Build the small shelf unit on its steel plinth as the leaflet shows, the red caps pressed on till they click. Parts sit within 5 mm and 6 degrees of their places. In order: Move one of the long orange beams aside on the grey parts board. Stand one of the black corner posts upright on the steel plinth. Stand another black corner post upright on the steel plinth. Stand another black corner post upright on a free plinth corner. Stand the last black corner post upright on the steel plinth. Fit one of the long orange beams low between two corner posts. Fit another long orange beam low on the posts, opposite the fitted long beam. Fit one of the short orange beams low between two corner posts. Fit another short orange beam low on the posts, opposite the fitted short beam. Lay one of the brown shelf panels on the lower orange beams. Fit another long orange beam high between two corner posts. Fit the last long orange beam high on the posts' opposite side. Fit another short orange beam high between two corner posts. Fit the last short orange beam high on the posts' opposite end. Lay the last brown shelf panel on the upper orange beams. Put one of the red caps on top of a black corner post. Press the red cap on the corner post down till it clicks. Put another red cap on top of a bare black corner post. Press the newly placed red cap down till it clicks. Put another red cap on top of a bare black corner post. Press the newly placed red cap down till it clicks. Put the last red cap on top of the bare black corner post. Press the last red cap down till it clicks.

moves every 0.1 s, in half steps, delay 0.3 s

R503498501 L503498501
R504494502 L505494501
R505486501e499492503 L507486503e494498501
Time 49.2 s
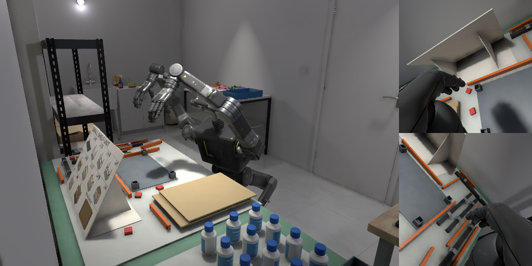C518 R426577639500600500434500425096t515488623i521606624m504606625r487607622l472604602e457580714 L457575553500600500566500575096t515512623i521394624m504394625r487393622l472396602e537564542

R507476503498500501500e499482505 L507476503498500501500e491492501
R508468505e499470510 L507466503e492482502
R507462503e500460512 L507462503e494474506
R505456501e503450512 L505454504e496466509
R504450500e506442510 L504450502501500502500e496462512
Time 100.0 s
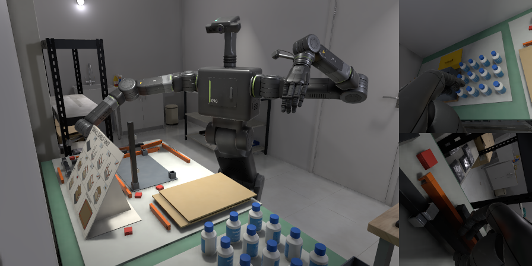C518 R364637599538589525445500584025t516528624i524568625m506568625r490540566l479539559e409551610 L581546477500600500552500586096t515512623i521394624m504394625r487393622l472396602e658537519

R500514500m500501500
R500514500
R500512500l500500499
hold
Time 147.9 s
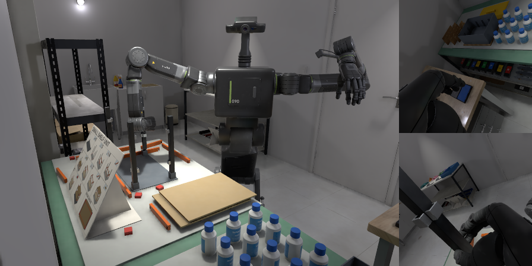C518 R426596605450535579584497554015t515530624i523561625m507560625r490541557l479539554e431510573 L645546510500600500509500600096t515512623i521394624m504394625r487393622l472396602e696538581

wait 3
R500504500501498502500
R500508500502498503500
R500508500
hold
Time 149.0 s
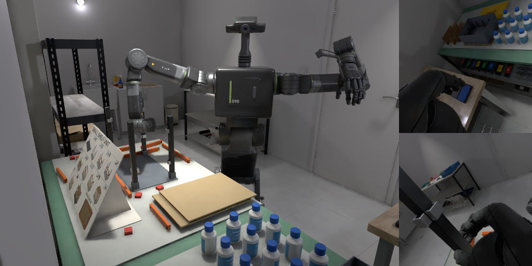C518 R426597605449534579584498555015t515530624i523561625m507560625r490541557l479539554e430512572 L645546510500600500509500600096t515512623i521394624m504394625r487393622l472396602e697538581

hold
hold
hold
R501510497
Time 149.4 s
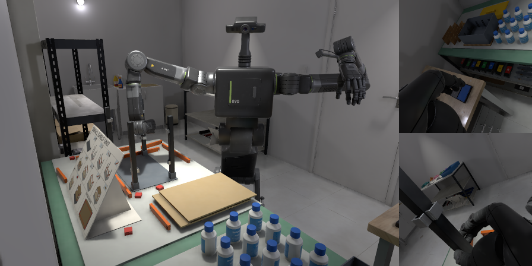C518 R426599605449534579584498555015t515530624i523561625m507560625r490541557l479539554e429514573 L645546510500600500509500600096t515512623i521394624m504394625r487393622l472396602e696538581

R501522497
R499530498
R499528498
hold
R502504499
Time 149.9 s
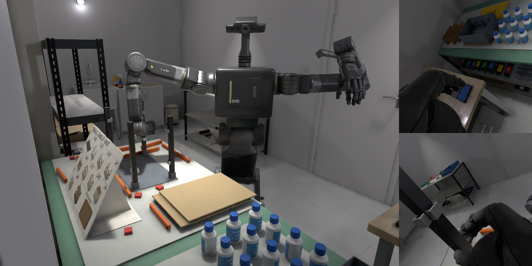C518 R426602605449534579584498554015t515530624i523561625m507560625r490541557l479539554e428517573 L645546510500600500509500600096t515512623i521394624m504394625r487393622l472396602e696538581

hold
hold
hold
Rt501510497i499496498m500495498l500499500
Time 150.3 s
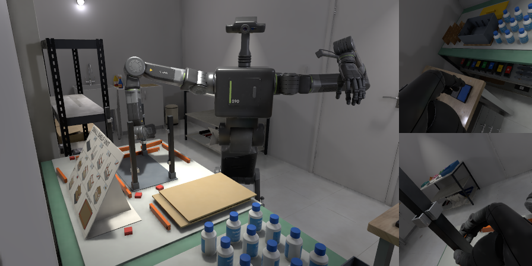C518 R426606605449533579584498555015t516530624i523561625m507560625r490541557l479539554e427521573 L645546510500600500509500600096t515512623i521394624m504394625r487393622l472396602e696538581

Rt499500500i500499500m500499500l500500501
Rt500499500i500501500m500501500l500501500
Rt500499500i500502500m500502500l500501500
Rt500499500i500503500m500502500
Rt500498500i500503500m500503500
Rt499492500i500508500m500510500r500500502l501500502
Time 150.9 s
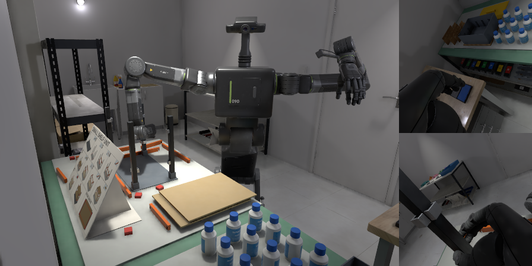C518 R426606605449534579584498555018t516528624i523562625m507561626r490541557l479539554e427521573 L645546510500600500509500600096t515512623i521394624m504394625r487393622l472396602e696538581

Rt499491500i500509500m499510500r500501504l501500504
Rt499495500r500499505
Rr500499503l500500503
Rr500500502
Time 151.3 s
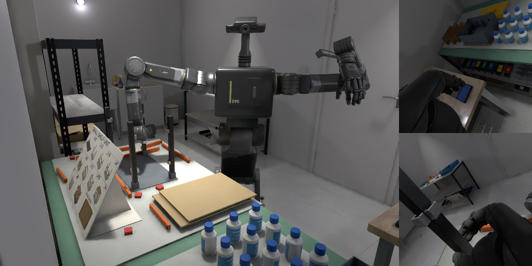C518 R426606605449534579584498555029t515524624i523568625m507568626r490541558l479539555e427521573 L645546510500600500509500600096t515512623i521394624m504394625r487393622l472396602e696538581

Rr500500502l500500502
R504494491
R513490478r500500502
R520486467r500500502
R522484463
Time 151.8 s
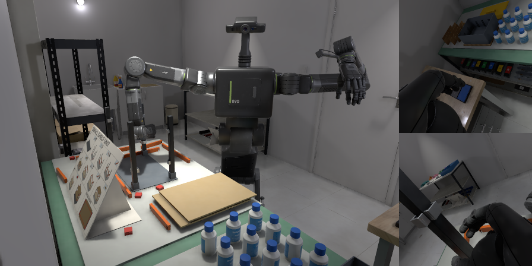C518 R426606605449534579584498555037t515521624i523573625m506573626r490541563l479539559e427521573 L645546510500600500509500600096t515512623i521394624m504394625r487393622l472396602e697538581

R518484468497504502500
R513488478488514503500
R509490483479524503500
R509490483471534506500
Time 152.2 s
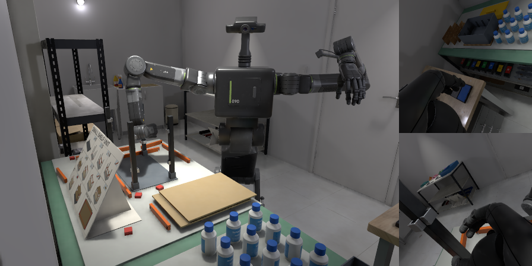C518 R429604600449534579584498555037t515521624i523573625m506573626r490541565l479539560e428520571 L645546510500600500509500600096t515512623i521394624m504394625r487393622l472396602e697538581

R510490478466538506500
R514492473463540508500
R517496471464538510500
R518498468463538513500
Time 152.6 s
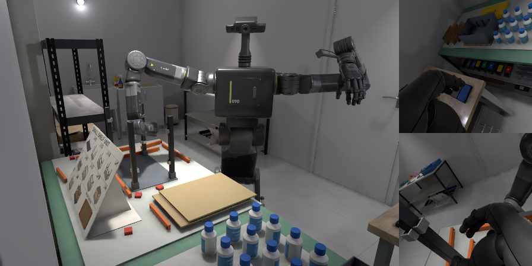C518 R432602596460543581591506541037t515521624i523573625m506573626r490541566l479539560e428514576 L645546510500600500509500600096t515512623i521394624m504394625r487393622l472396602e696538581

R516500465462538514500
R516502460462536514500
R512502458462536514500
R506502456462536514500
